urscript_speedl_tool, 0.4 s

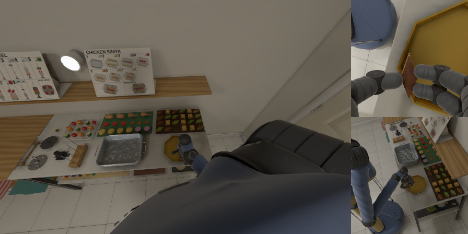R 51 885 317, 0 100 0, -32 0 95, 15, tips 0 -21 159, 15 16 160, -15 16 160. Base. Head -29 52. Camera 950, 0 78 62, 100 0 0

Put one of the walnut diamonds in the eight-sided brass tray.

speedl(in_tool([0.000, -0.003, 0.055, 0.00, 0.00, 0.00]), a=5)
rq_move(255)
set_thumb([0.000, 0.000, 0.000])
set_index([0.000, 0.000, 0.000])
set_middle([0.000, 0.000, 0.000])
set_base([0.000, 0.000, 0.000])
set_head([0.00, 0.00])
